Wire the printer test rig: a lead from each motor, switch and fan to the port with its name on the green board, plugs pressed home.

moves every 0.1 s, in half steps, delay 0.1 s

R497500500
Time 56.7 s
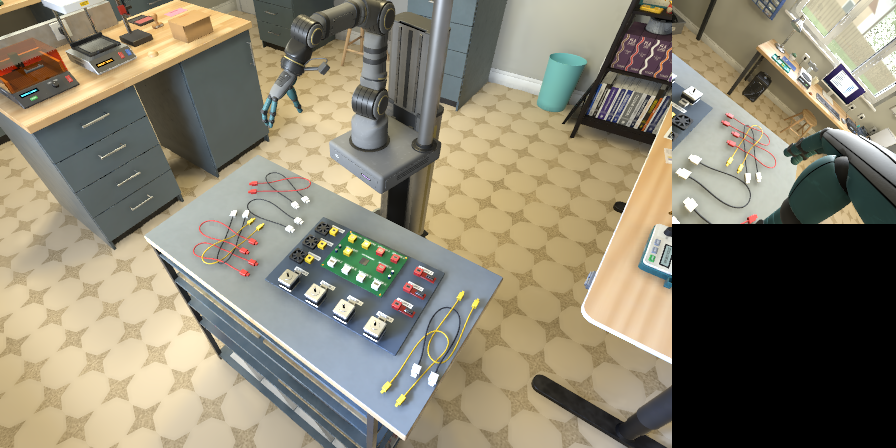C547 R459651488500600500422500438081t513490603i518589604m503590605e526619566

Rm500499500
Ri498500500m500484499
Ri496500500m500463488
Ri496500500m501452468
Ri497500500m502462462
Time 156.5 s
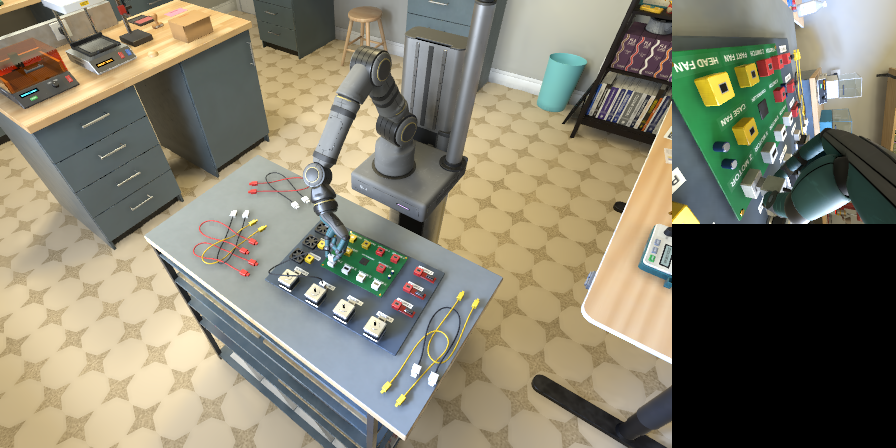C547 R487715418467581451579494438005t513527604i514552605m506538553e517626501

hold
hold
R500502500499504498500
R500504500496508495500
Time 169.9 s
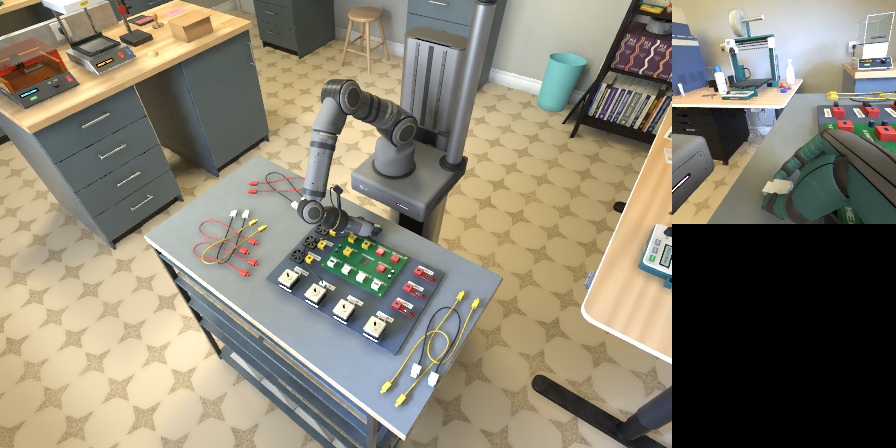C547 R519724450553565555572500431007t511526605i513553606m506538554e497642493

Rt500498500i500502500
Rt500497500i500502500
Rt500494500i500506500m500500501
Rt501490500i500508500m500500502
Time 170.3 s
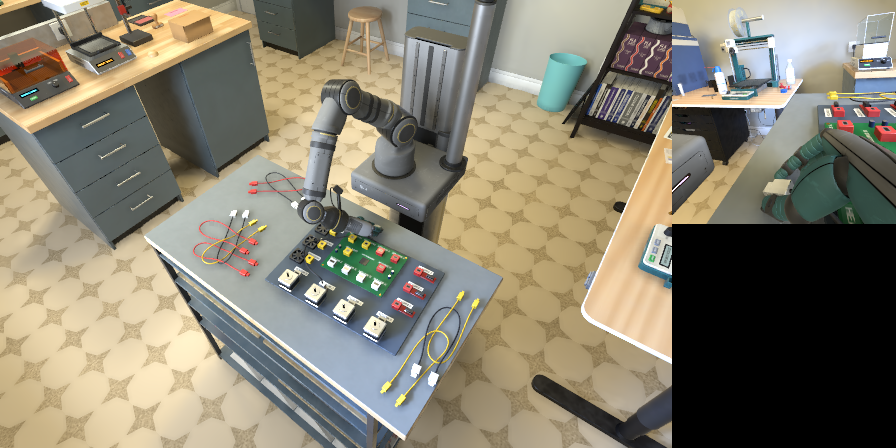C547 R519724450553565555572500431009t511524605i513555606m506538554e497642493

Rt501490500i500506500m499499506
Rt501494500m499499506
Rt501500500
Rm500500503
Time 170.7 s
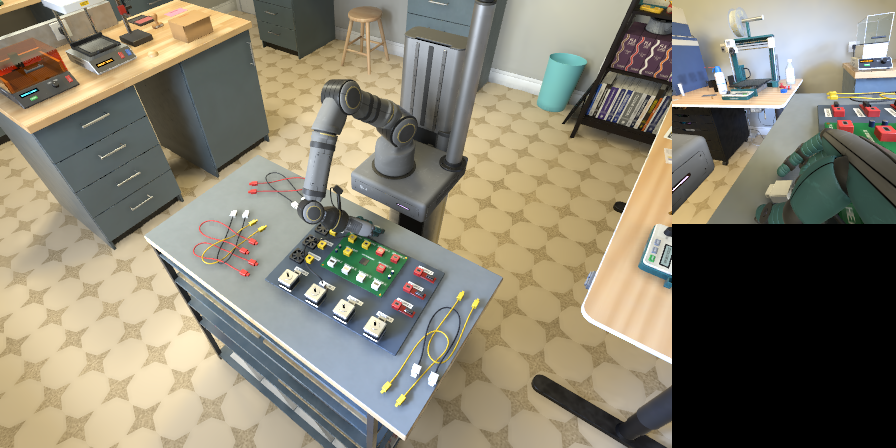C547 R519724450553565555572500431022t512514605i513562606m505537559e497642493

Rt500503500
R497496500
R496492498
R491484492
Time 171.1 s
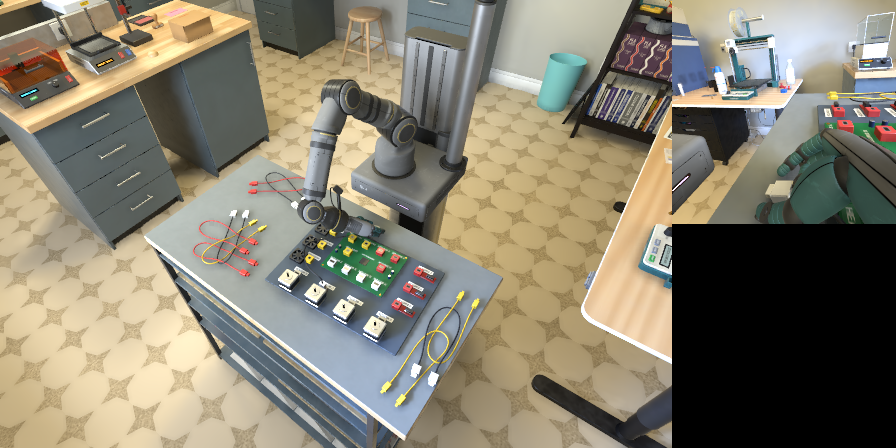C547 R519724450553565555572500431020t513517605i513562606m505536562e497642493

R483476483
R472462471
R463448460
R464436452498498501500
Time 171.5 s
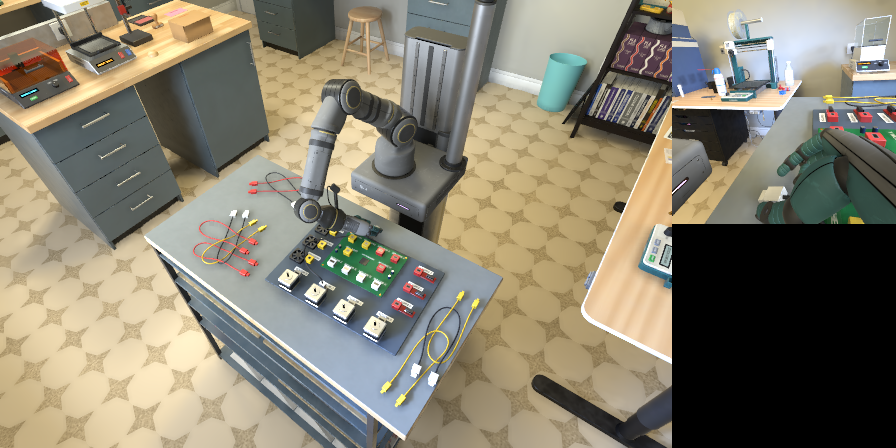C547 R516719447553565555572500431019t513517605i513562606m505536562e498642492

R473434447494494505500
R491444448486490511500
R507460451480488516500
R514476460474488521500
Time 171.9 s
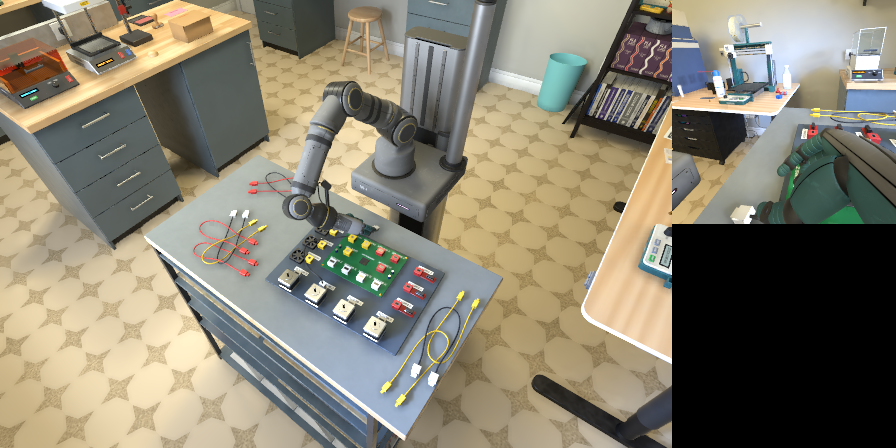C547 R511709439549568554574500433019t513517605i513562606m505536562e499642490

R516488469468488524500
R514494476466490525500
R512498480466492525500
R510504484466494525500
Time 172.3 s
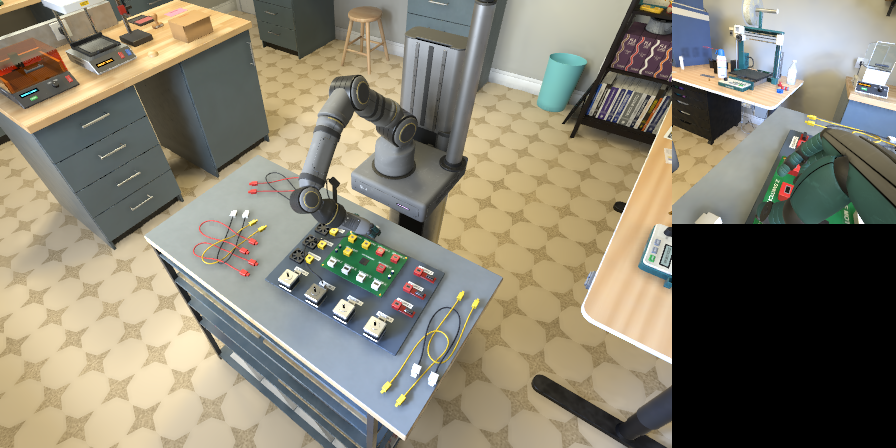C547 R514707431533585541579499439019t513517605i513562606m505536562e505636492

R509512485468494524500
R507514489472494520500
R507512492480496514500
R503506495488498507500
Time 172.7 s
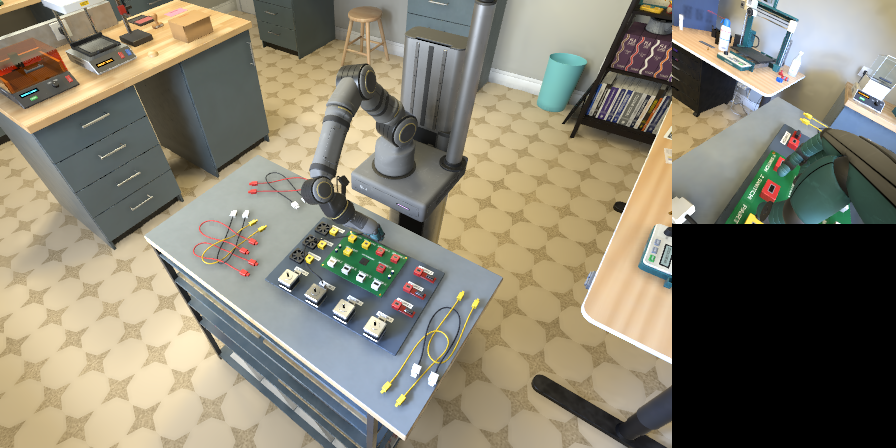C547 R515709429521594527581499442019t513517605i513562606m505536562e508633495

hold
R497500500
R498500501
hold
R498498501t500499500
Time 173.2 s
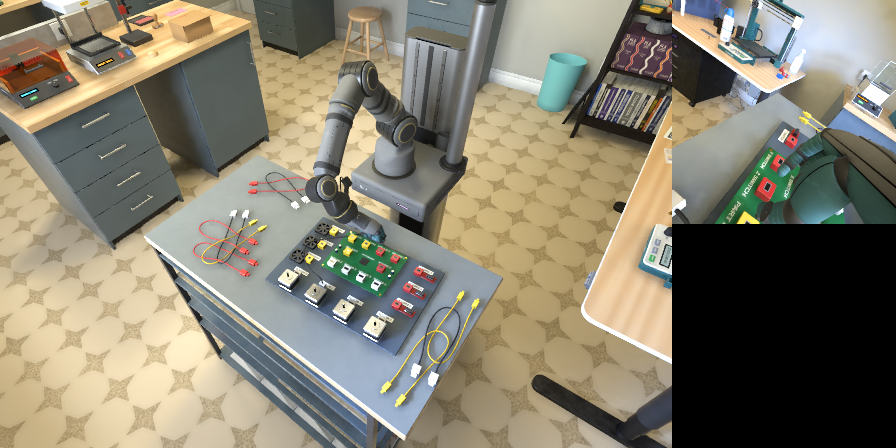C547 R515710428518596522582498443019t513517605i513562606m505536562e509632496

R496492508503502497500
R493484516508506494500
R487480531517512489500
R481480543523518484500
R477486552526522481500
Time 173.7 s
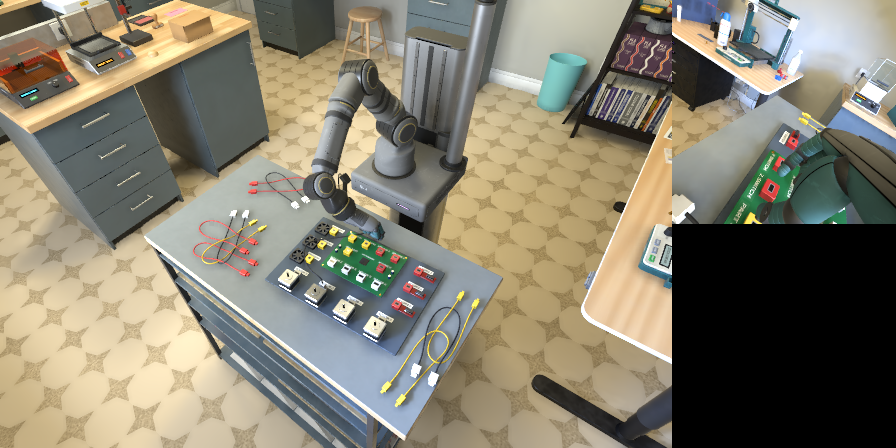C547 R515708430521594526580498440020t512516605i513562606m505536562e509631497

R477494554525522480500
R483508549522518482500
R490522542517514483500
R497530528
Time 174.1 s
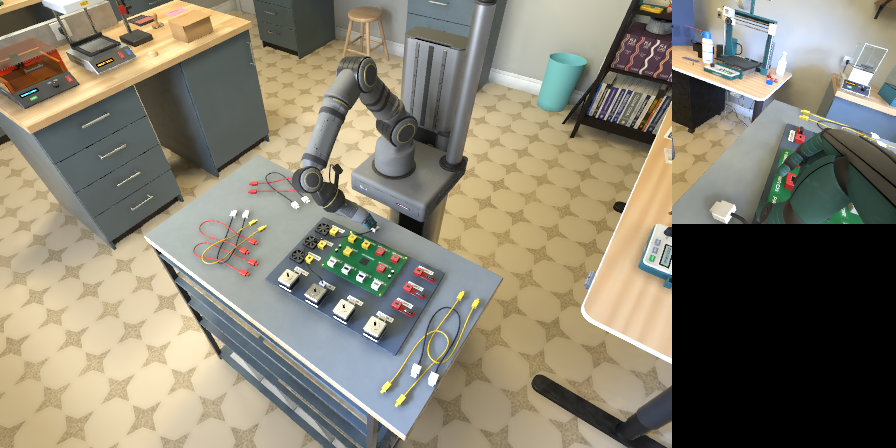C547 R511707441537586536571500429020t512516605i513562606m505536562e507631500

R498530517506504495500
R501520507
hold
hold
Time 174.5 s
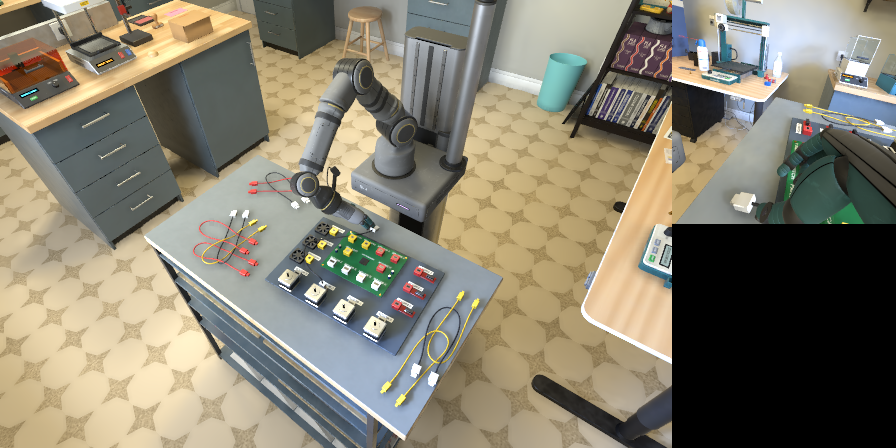C547 R511711444541583538569500427020t512516605i513562606m505536562e506632500

hold
R504504505
R509512508
R517526515502498499500
R522536518
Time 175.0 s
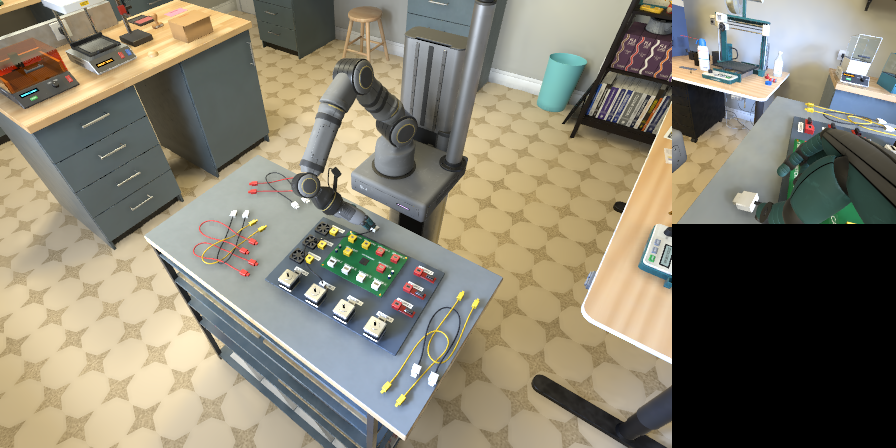C547 R512713445541583539569500427020t512516605i513562606m505536562e506632500

R523540520502498496500
R518538516
R510532510
R505528506
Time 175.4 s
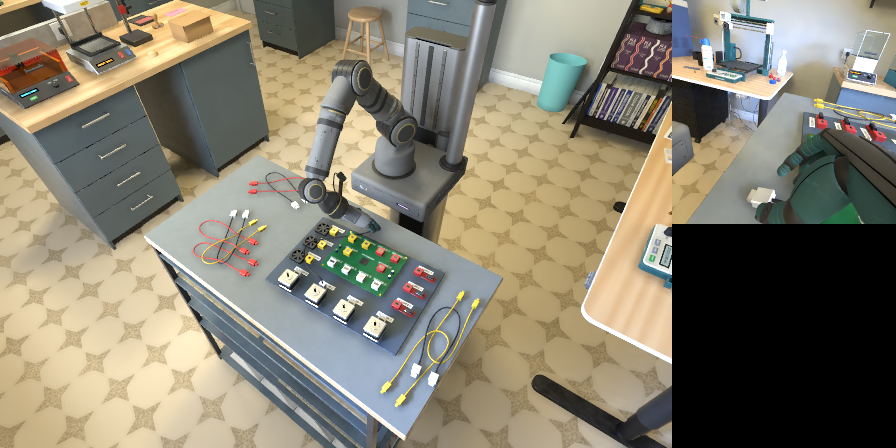C547 R516719448542582540570500428020t512516605i513562606m505536562e504633499

R503520503
R501514502
R501508502
hold
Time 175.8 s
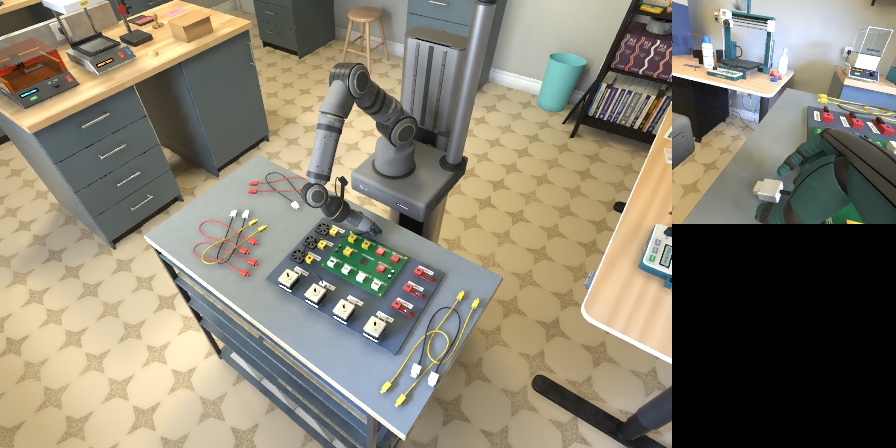C547 R517723448542582540570499428020t512516605i513562606m505536562e503634499

hold
hold
Rt500503500i499496500
Rt500506500i499494500
Ri500494500
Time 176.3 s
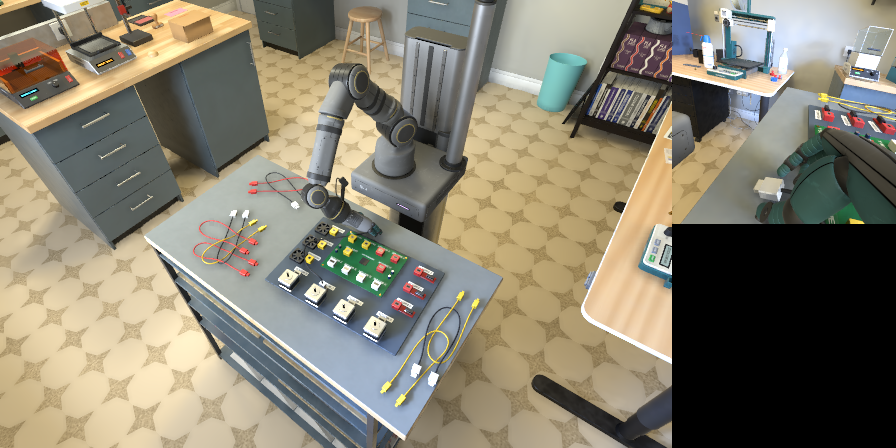C547 R517723448542582540570500428019t513517605i513561606m505536562e503634499

Rt500505500i500493500
Rt500505500i501493500
Rt500505500i501493500
Rt500505500i501493500
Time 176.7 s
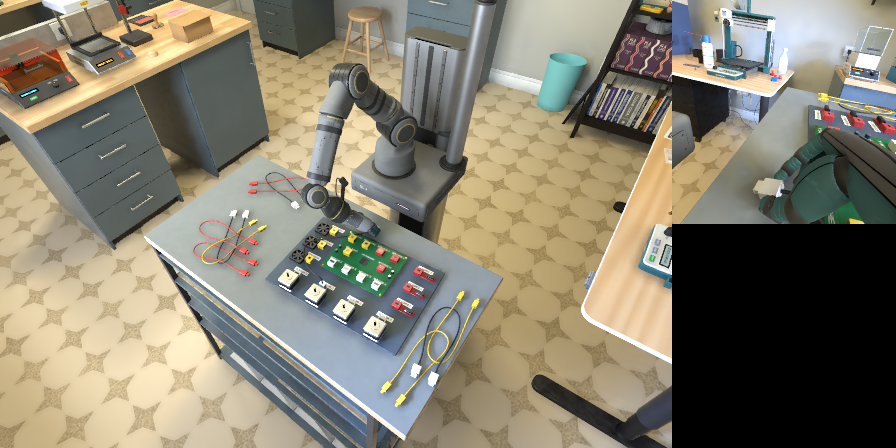C547 R517723448542582540570500428008t513524605i513552606m505536562e503634499

Rt500503499i500495498
Rt501508498i501491497m500500499
Rt501513496i502487495m500500497
R498498501t501515495i502486495
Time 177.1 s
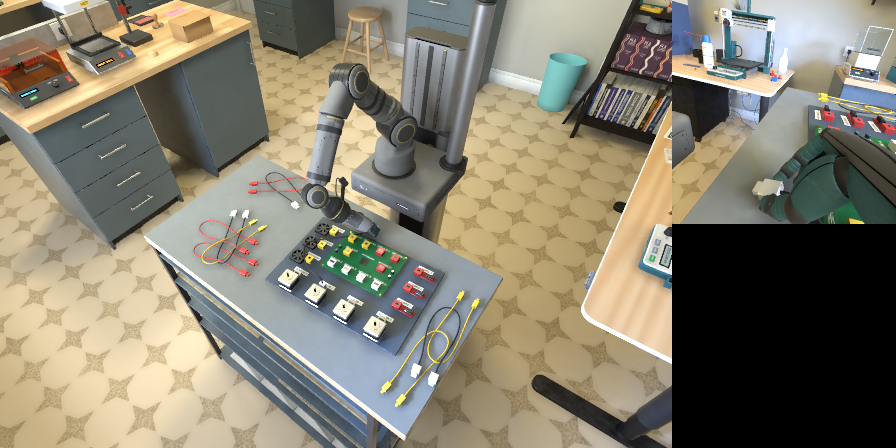C547 R517723448542582540570500428007t513524605i513550606m505537562e503634499

R498492501t501516495i502485495m500500497
R499482498m500500497
R494464492
R487450484t502514496m500500497
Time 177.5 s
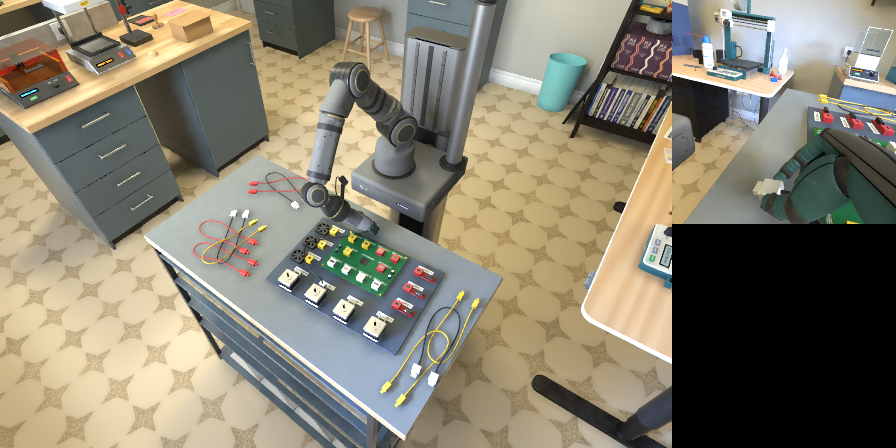C547 R517721448542582540570500428006t512525604i513550606m505537558e504633499

R485446481
R488454482
R490470488i503485494m500500498
R495486494
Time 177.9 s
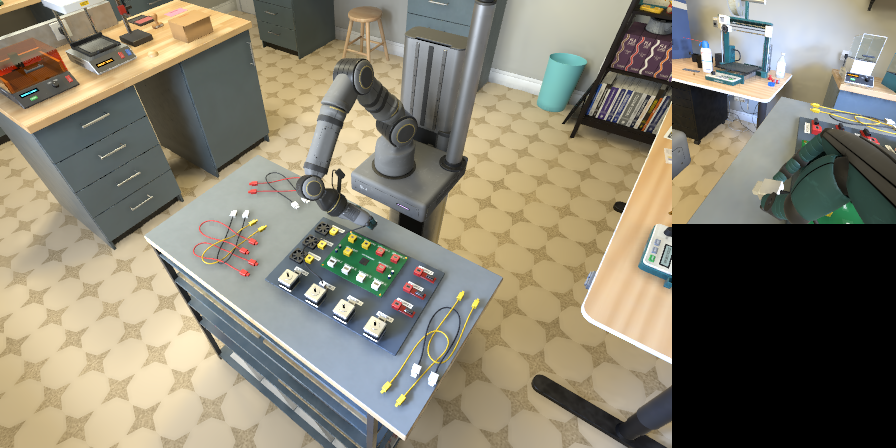C547 R515713445541582540570500428006t513525605i513550606m505537556e506632500

hold
Rm500501498
hold
hold
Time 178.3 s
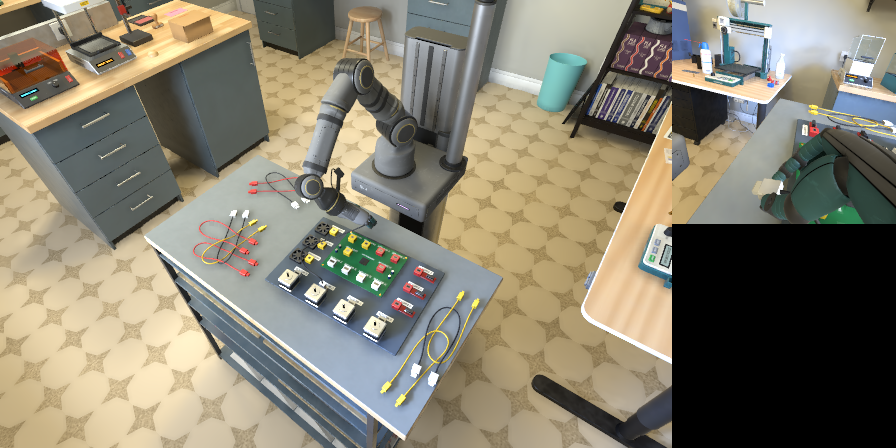C547 R514712445542582540570500428006t513525605i514550606m505538553e506632500

R496492498497498505500
R493482495489498512500
R490468490481498521500
R487458487473498527500
R485458484468496531500
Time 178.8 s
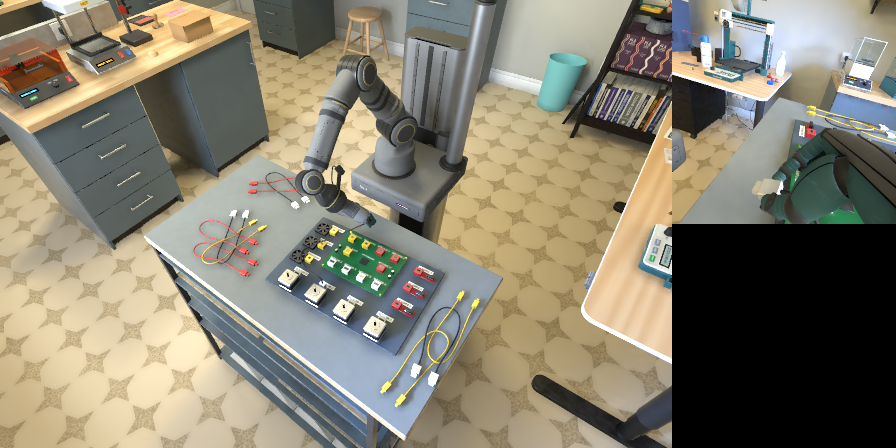C547 R513710444536586536570500429007t513525605i514550606m505538553e509629502

R485464484467496532500
R482476484467496532500
R481484482467496532500
R481490482464496532500
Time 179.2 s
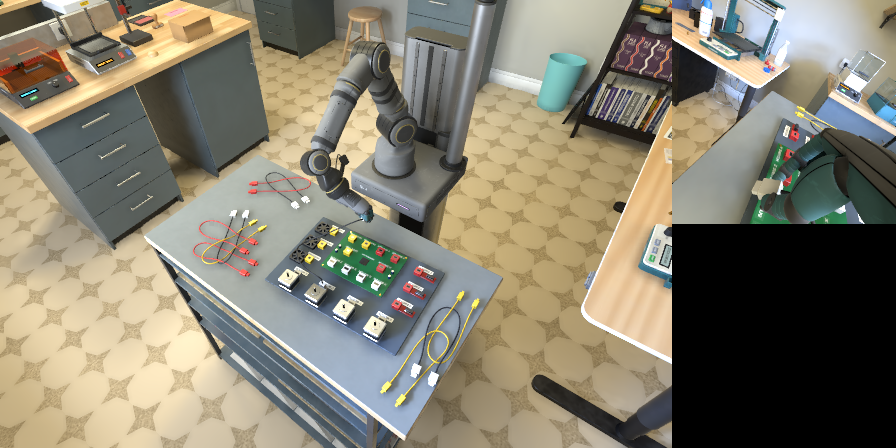C547 R510704440518597518572500430006t513525605i514550606m505538553e518624507

R479492481464496532500
R479494481464496532500
R477496478465496530500
R476496476465496530500
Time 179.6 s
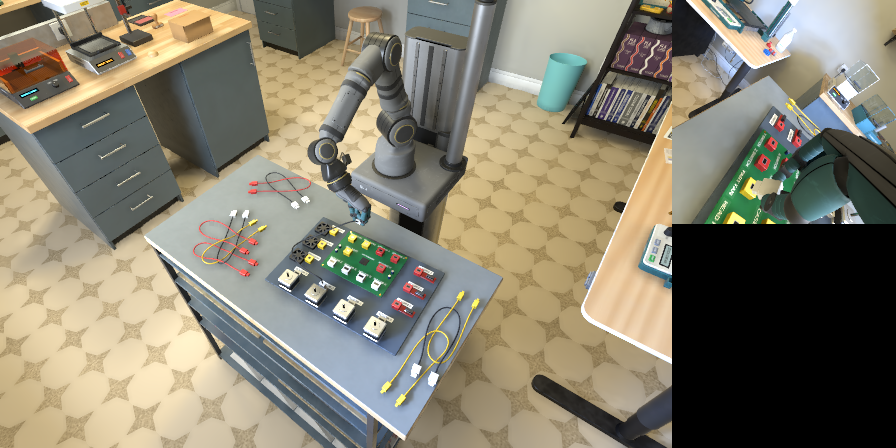C547 R506702436498600496574499432006t513525605i514550606m505538553e525621511

R471494474464496532500t503515495
R465494469463494530500
R460494463463492530500
R448498452464490526500
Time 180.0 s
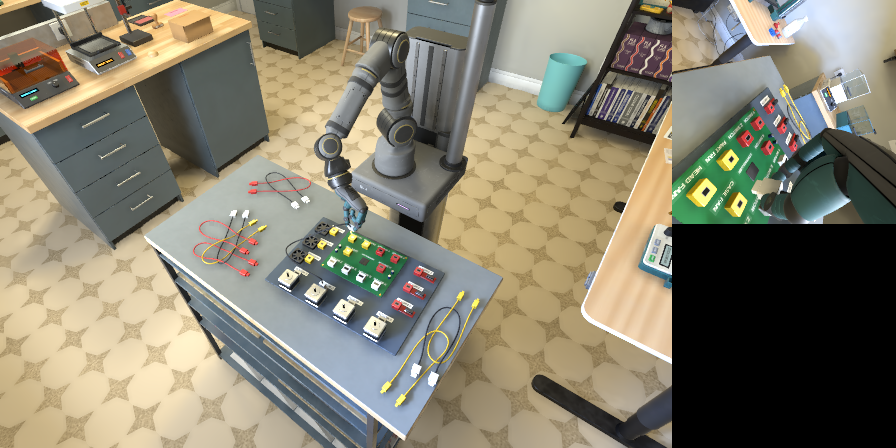C547 R500701430478593471576498436007t514525605i514550606m505538553e529620513

R440504445466490525500
R445522447473492517500
R456540458482494512500
R474546474491496505500
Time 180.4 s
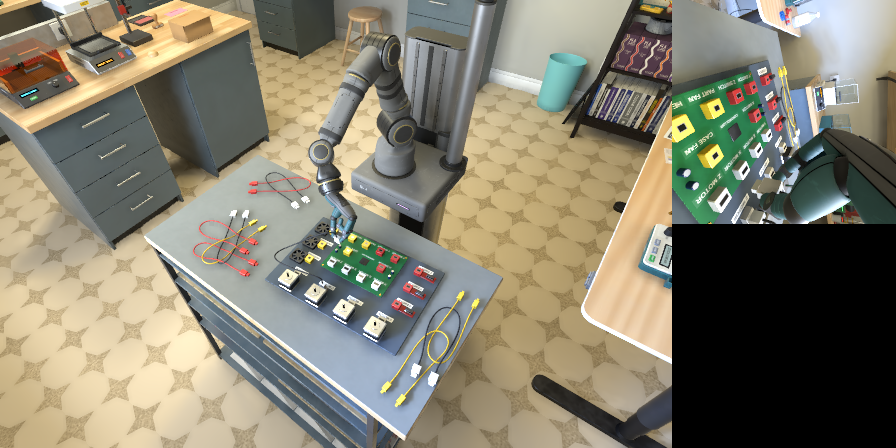C547 R491702421469583454580497440007t514525605i514550606m505538553e522622510

R488540489
R496524498
hold
hold
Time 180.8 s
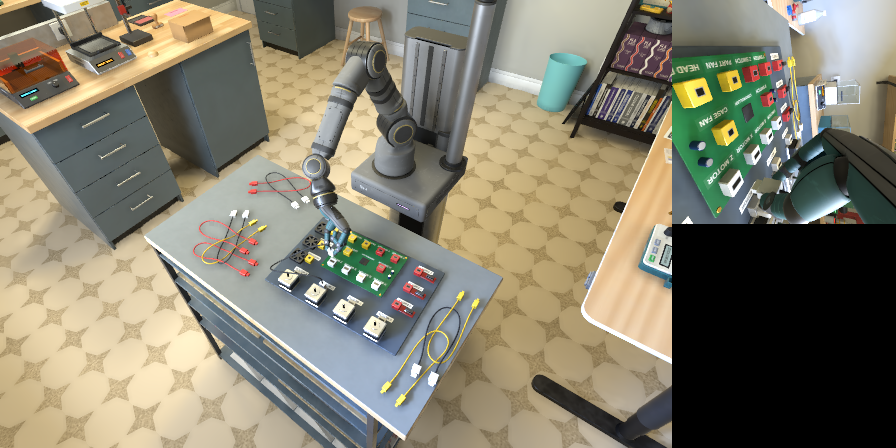C547 R488709418468581451581496442007t514525605i514550606m505538553e514625508

R500500500
hold
hold
R499504498498500501500
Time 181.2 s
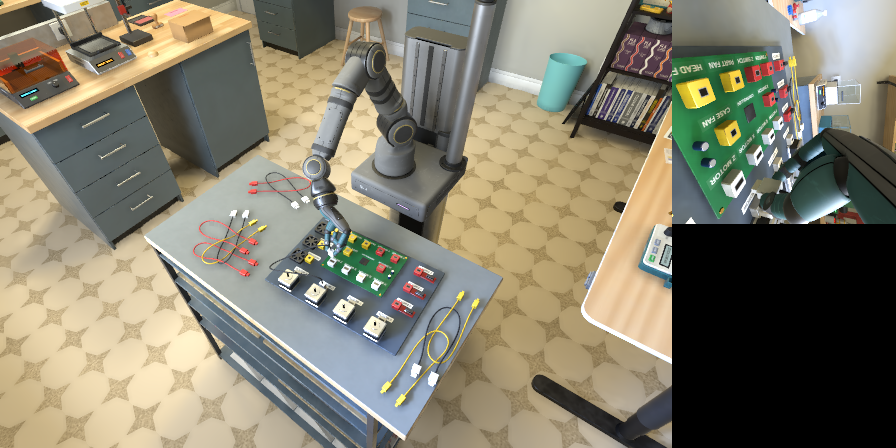C547 R488709418468581451581496442007t514525605i514550606m505538553e514625508

R497508500496500501500
R497516500496500501500
R498520501496500501500
R500520500496500501500
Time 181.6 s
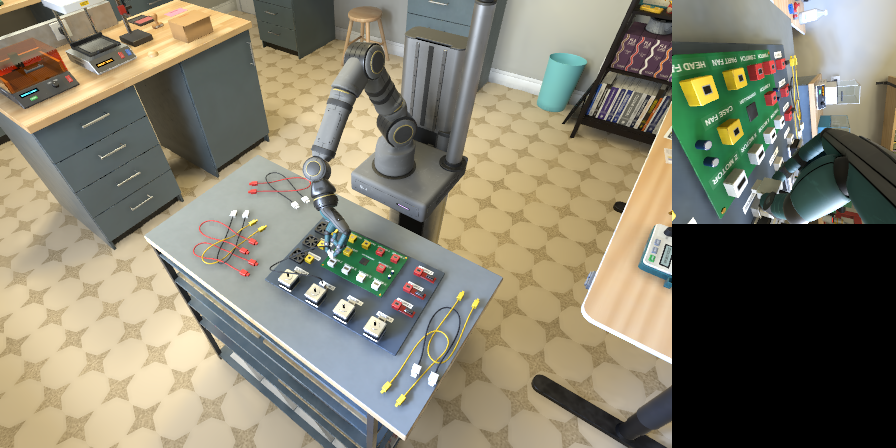C547 R488711418468580449581496442007t514525605i514550606m505538553e512626508

R500516500
R499512498
R499508498
R500506500
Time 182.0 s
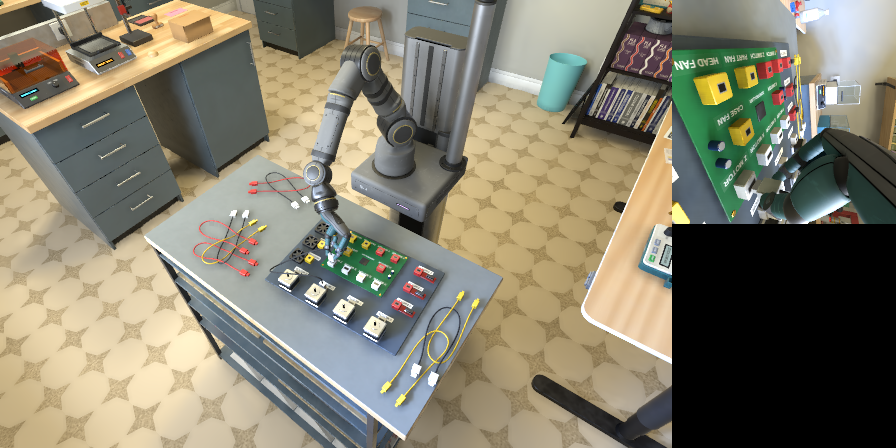C547 R488714418467579448581495442007t514525605i514550606m505538553e510627507

R500506500
hold
hold
Rt501515496i501486495
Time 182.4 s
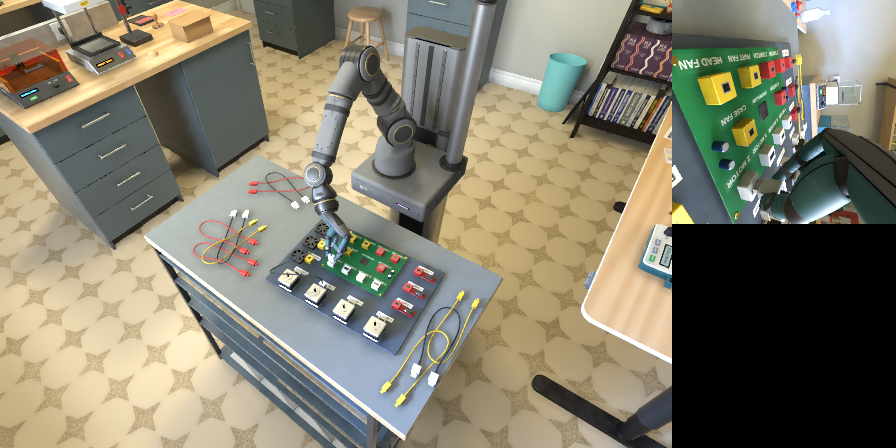C547 R488715418467579448581495442007t514525604i514550606m505538553e510627507

hold
hold
hold
hold
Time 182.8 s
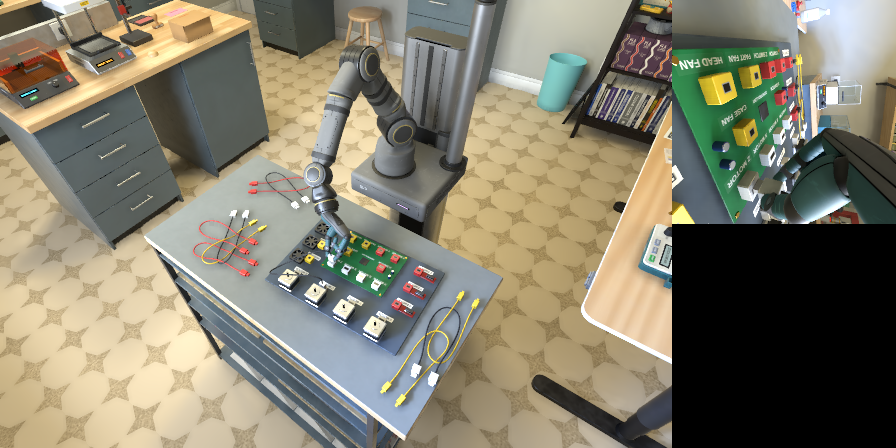C547 R488715418467579448581495442007t513525605i513550606m505538553e510627507

hold
R499504498499502498500t503521492i504481492
R499504498497504497500t503523492i504479491
Rt503523491
R500504500
R500504500500502497500
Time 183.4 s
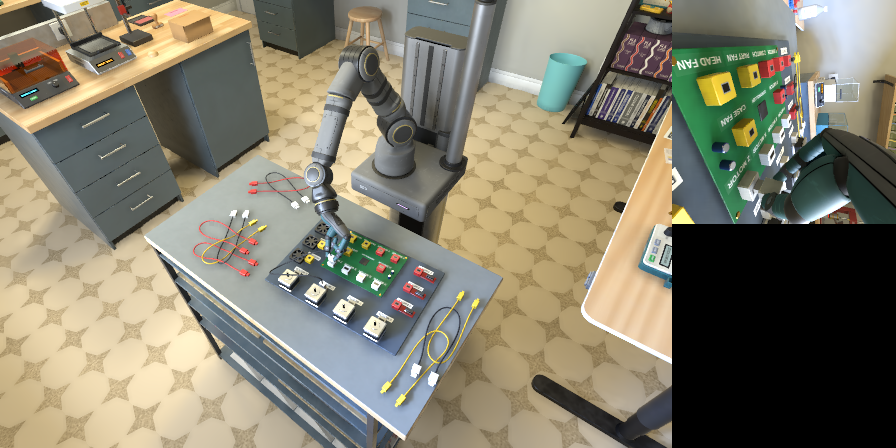C547 R488715418467578447580493440006t513526604i513550606m505538553e510627508

hold
hold
R499504498500500500500
hold
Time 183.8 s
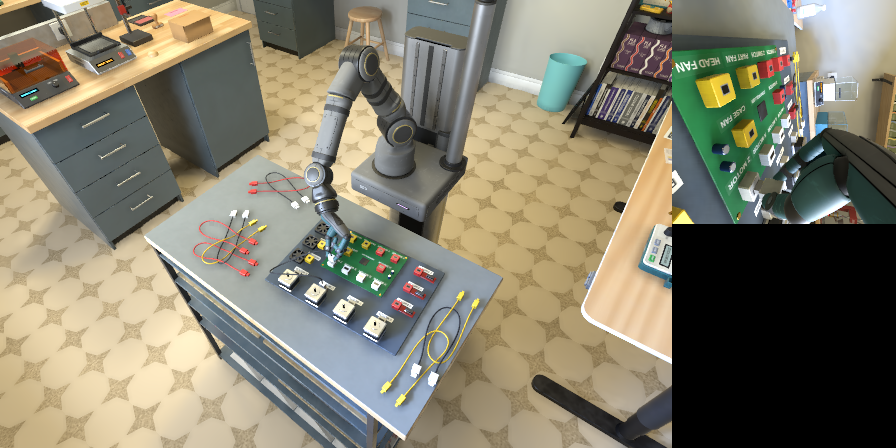C547 R488715418468579448580493440006t512526604i513550606m505538553e510627508

hold
R499506498499502498500e483506508
R499508498499504496500e474512519
R500510500498506494500e461518529
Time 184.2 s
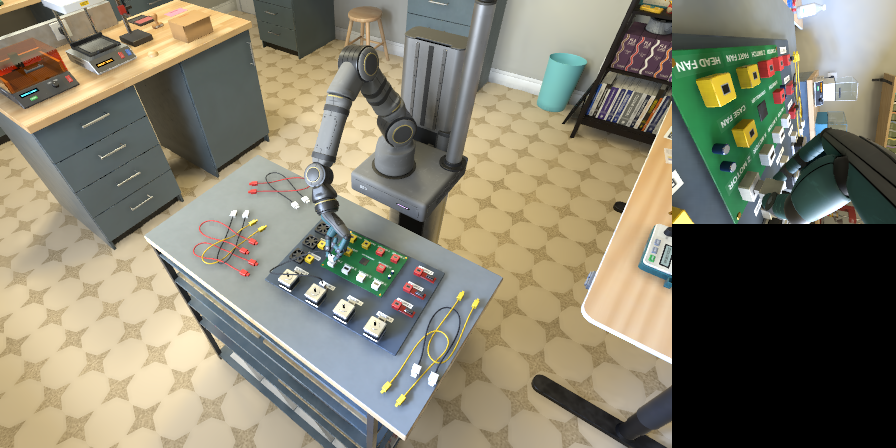C547 R488715418467578447579492439006t512526604i513550606m505538553e508627509

R499510498497508493500e457522532
R499512498495508494500e454524535
R499510498496506495500e457526532
R499510498497504497500t507522492i504478490e468520524
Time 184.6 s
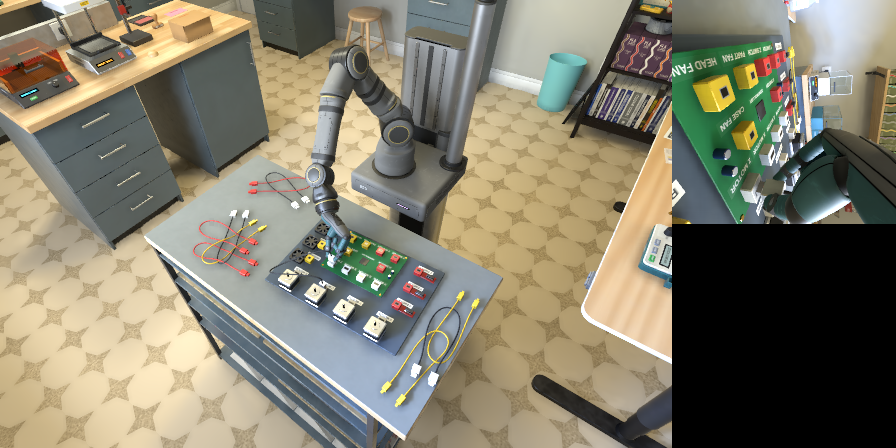C547 R488716418468578447576488436005t510526604i513550606m505538553e501631515

hold
hold
hold
hold
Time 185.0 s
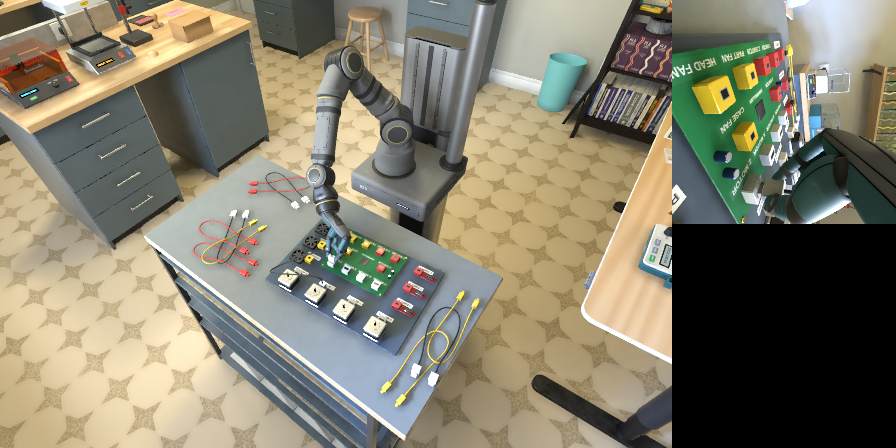C547 R488716418468578446575487435005t510526604i514550606m505538553e500632516

Rt509522492i503477490
R496506498499502498500t510524491i504476489
R497508500499506498500
R497508500499508498500
R499506498497510497500
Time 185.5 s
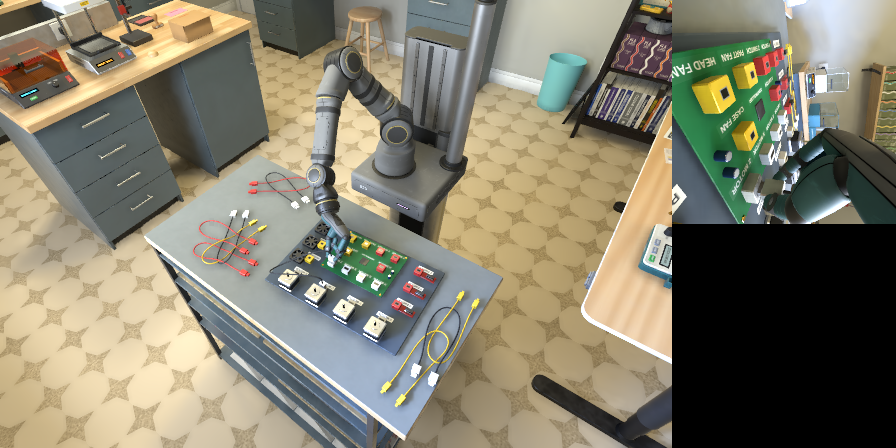C547 R488716418467578446574486434005t511526604i513550606m505538553e497634519

R500508497497518497500
R500508497499528498500
R499506498500518500500
R496506498500494500500
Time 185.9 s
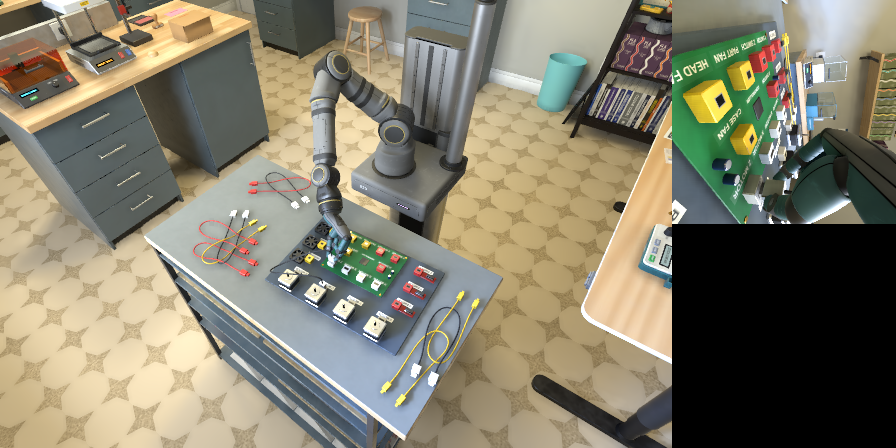C547 R488716418462577450566485426006t509526604i513550606m505538553e487645528

R494506499500472500500t511525490
R493506501500462500500
R494506499502478499500
R497508497502506499500
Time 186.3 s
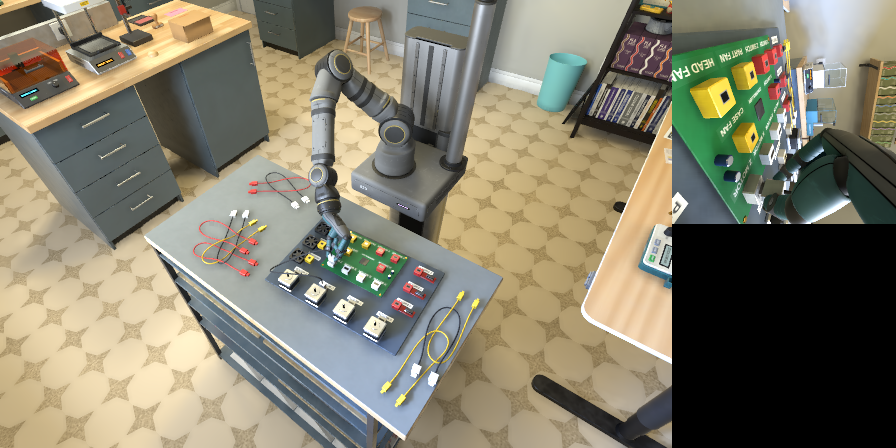C547 R488716418467577445574485435006t511526604i513550606m505538553e493637522

R500508497502520499500
hold
hold
hold
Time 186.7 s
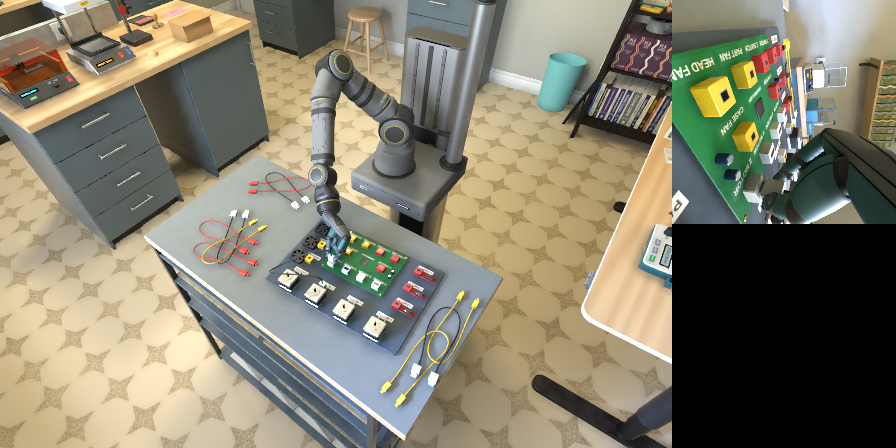C547 R488716418466577447572485432006t512526604i513550606m505538553e493638523

Rt509526489
Rt510528487i506474487
Rt510529487
R499510498499502498500
R499510498497502497500
R499512498496500495500e474530513
R497514497498498494500e478528510
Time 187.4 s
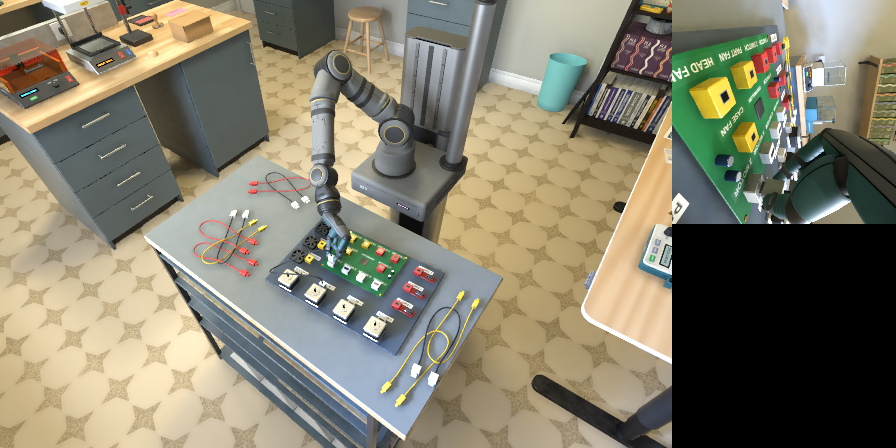C547 R488716418466577446571484432006t512526604i513550606m505538553e491639524

hold
R497516497
hold
R499516496e481522505
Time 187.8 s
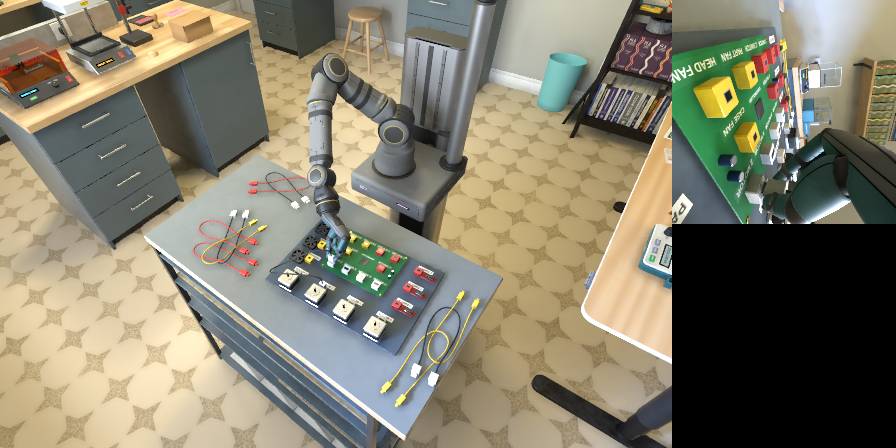C547 R488717418468577444572481433005t512526604i513550606m505538553e489642526

R499514496
R499514498
hold
hold
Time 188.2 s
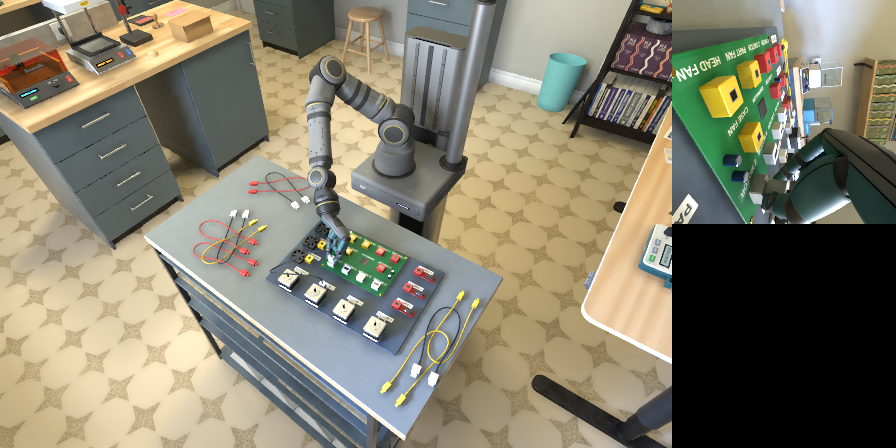C547 R488718418468577445572481433005t512526604i513550606m505538553e488644526

hold
R499500498500500500500
hold
hold
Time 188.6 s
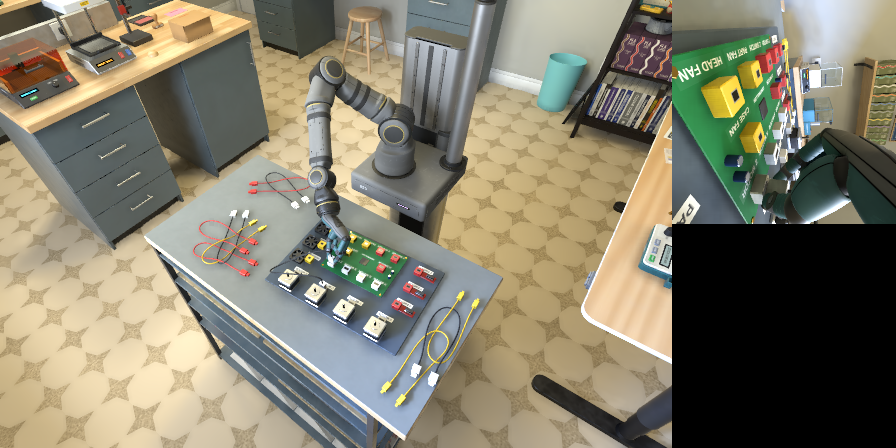C547 R488718418468577445572481433005t512526604i513550606m505538553e488644527

hold
hold
R500500500500500500500
hold
hold
hold
R500500500500500500500
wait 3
Rt506522492i504479491
Rt502508498i501493498
Rt500499500i500501500
Rt500499500i500501500
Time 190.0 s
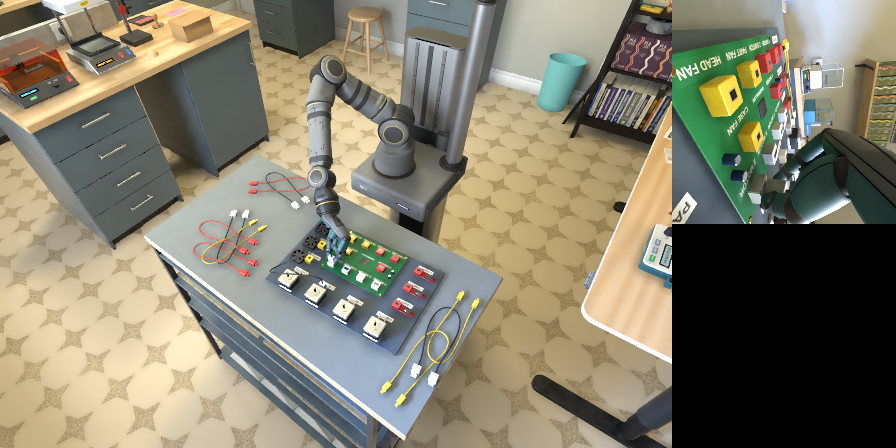C547 R488717418467577444572482433006t513525604i513550606m505538553e488643527

Rt501498500i500502500
Rt501498500i500502500
Rt501495499i500507499m500500501
Rt500492499i500510499m500501503
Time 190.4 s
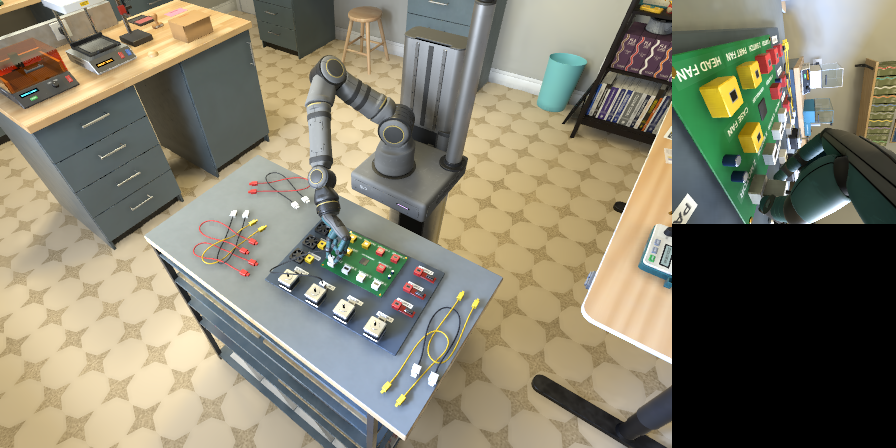C547 R488717418467577444572482433010t513522605i513553606m505538553e488643527

Rt500494500i500508500m500499506
Rt499497500m500500505
Ri500501500m500500505
R499502498m500499504
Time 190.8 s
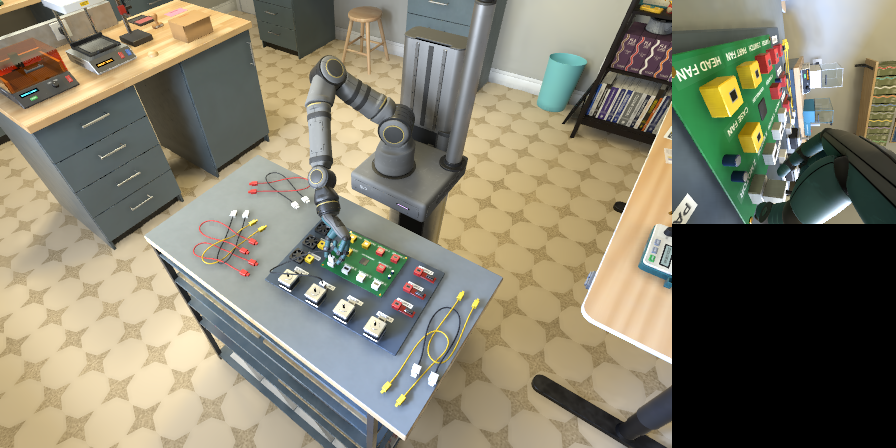C547 R488717418467577444572482433021t513516604i513562606m505537558e488644527

R500502500500502497500
R502494506t500501500m500499502e502500512
R508476517e513488523
R517452530e533468538
